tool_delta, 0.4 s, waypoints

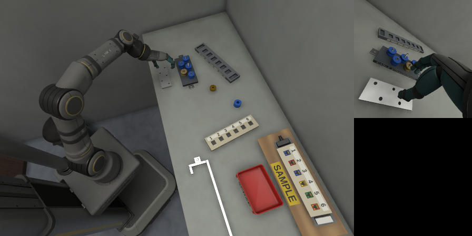R -134 655 577, 9 99 11, 99 -8 -8, 55, tips 13 5 105, 18 73 105, 3 73 105. Base. Camera 1536, -11 90 43, 99 12 0

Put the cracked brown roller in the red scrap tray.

R501522502484516550499t500500500i500500500m500500500 B500500500
